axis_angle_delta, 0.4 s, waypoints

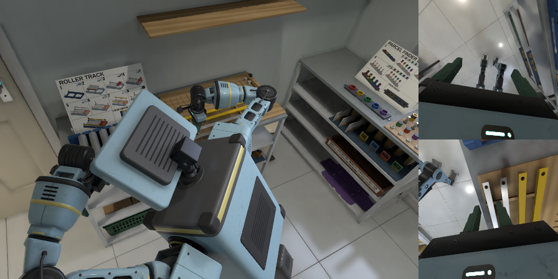R 280 -469 863, 0 0 -100, 71 -71 0, 34. L 413 129 1065, 0 0 -100, 0 -100 0, 110. Base. Camera -20 454 1880, 16 -64 -75, -95 -31 7

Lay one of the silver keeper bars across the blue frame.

right position: -11.4 -11.4 -2.0; rotation: -0.70 0.71 -0.09 0.4
left position: -0.1 0.0 0.0
base: 0.0 0.0 0.0
